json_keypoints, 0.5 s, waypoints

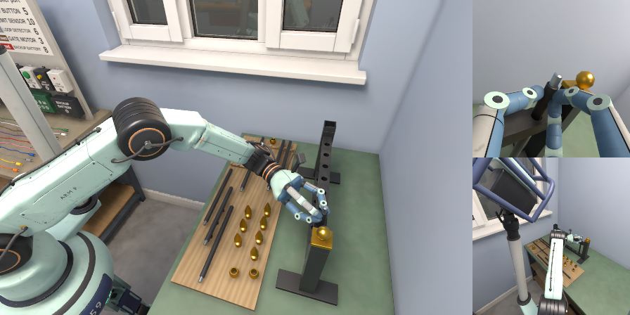R 615 299 259, 81 -59 -7, -59 -80 -9, 8, tips 0 -19 146, 9 6 143, -1 6 144. Base. Camera 570 -106 787, -27 69 -67, 95 32 -5
{"arm": {"points": [518.1, 369.6, 266.4, 623.2, 310.4, 259.8, 606.8, 288.1, 257.2], "thumb": [0.0, -18.9, 146.3], "index": [9.0, 5.6, 142.7], "middle": [-1.2, 5.9, 144.2]}, "base": [0.0, 0.0, 0.000]}

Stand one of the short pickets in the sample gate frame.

{"arm": {"points": [518.2, 369.7, 257.3, 623.1, 310.2, 250.7, 607.1, 288.4, 248.2], "thumb": [0.0, 2.9, 134.8], "index": [-8.9, -4.8, 129.4], "middle": [18.0, -10.7, 125.8]}, "base": [0.0, 0.2, 0.000]}
